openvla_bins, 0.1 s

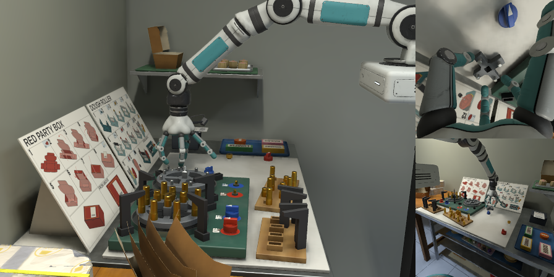R -98 67 1648, -2 97 24, -39 21 -90, 72, tips 0 -44 147, 113 -36 129, 26 36 147, -26 36 147, -108 -35 134. Base. Camera 525, 2 -97 -24

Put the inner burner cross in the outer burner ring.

128 129 128 128 128 128 116 128 128 128 128 128 128 128 128 128 128 128 128 128 128 128 128 128 128
